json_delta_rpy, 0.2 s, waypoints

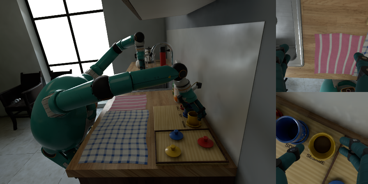R 743 -209 76, 33 18 -93, 47 -88 1, 71, tips 0 -45 145, 12 43 147, -12 43 147. L 489 201 194, 0 0 -100, 0 -100 0, 126, tips 0 75 145, 12 -74 147, -12 -74 147. Base. Camera 563 -848 456, -11 92 -37, 99 7 -11

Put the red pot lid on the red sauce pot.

{"right": {"position": {"x": 1.1, "y": -22.5, "z": 19.0}, "rotation": {"roll": -0.1, "pitch": 0.5, "yaw": -2.8}, "grip": 0.42, "thumb": {"thumb_x": 0.0, "thumb_y": 10.5, "thumb_z": 0.0}, "index": {"index_x": 0.0, "index_y": -10.5, "index_z": 0.0}, "middle": {"middle_x": 0.0, "middle_y": -10.0, "middle_z": 0.0}}, "left": {"position": {"x": -0.1, "y": -0.1, "z": 0.1}}, "base": {"forward": 0.0, "left": -0.1, "turn_left": 0.0}}
